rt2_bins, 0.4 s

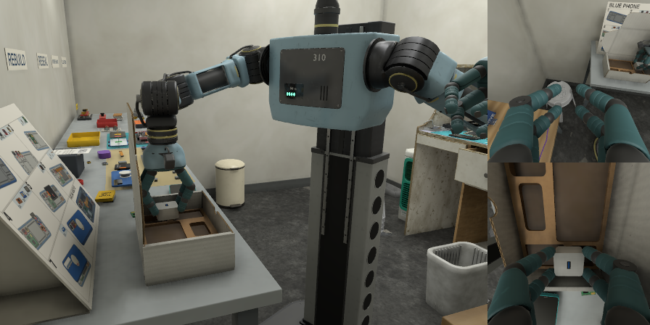R 517 -55 882, 0 0 -100, 91 -41 0, 37, tips 19 -26 131, 19 27 131, -19 28 131, -19 -28 131. L 327 429 1095, 79 -22 -57, -27 -96 0, 20, tips 19 18 131, 19 -18 131, -19 -18 131, -19 18 131. Base. Camera 906 578 1166, -67 -69 -26, -72 70 0

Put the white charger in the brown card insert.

0 128 128 128 128 128 128 137 128 121 128 128 136 128 128 135 128 128 121 128 128 128 128 128 128 128 210 128 128 128 128 128 128 128 128 128 128 128 128 128 128 128
